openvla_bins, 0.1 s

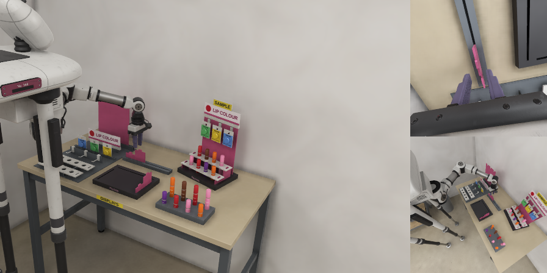R -361 42 2002, -8 92 38, -45 31 -84, 30. Base. Camera 948, 8 -92 -39

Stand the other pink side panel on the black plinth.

127 135 131 128 127 128 71 128 128 128
